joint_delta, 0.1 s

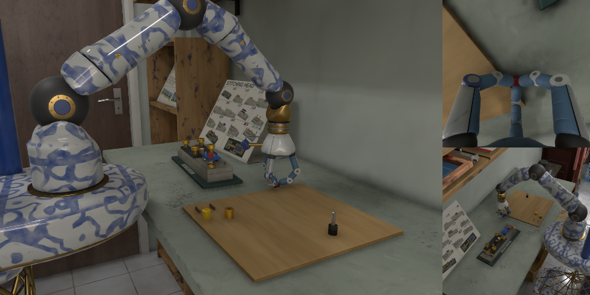R joints -1 48 -3 87 3 45 -33, 590 -6 10, 0 0 -100, 87 50 0, 10, tips 0 -13 133, 12 7 133, -11 6 133. Torso joints 588. Base. Camera 39 -784 351, 42 87 -24, 90 -44 -1

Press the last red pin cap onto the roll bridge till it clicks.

R492500500501500499508490t500503498i494497496m505498497
